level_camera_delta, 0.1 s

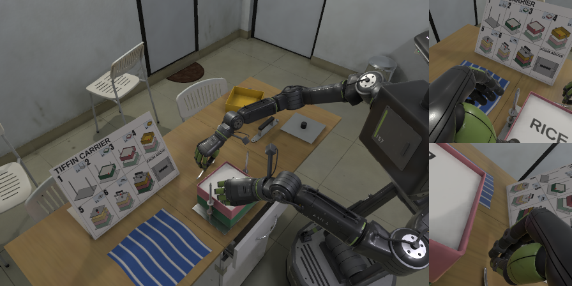R -25 984 877, -24 95 -19, -73 -30 -61, 0, tips 15 42 124, 22 51 126, 4 50 125, -13 51 122, -27 53 109. L 72 784 623, -4 79 61, 99 -3 11, 65, tips 15 -7 124, 21 -87 125, 4 -87 125, -12 -87 122, -28 -89 109. Base. Camera 1058, 1 69 72, 100 -1 0

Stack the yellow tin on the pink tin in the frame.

R502500512500502500500t500502499i499498499m500500500r500501500l500500500 L500500500500500500501t499500500i499500500m500501500r500500500l500500500 B500500500
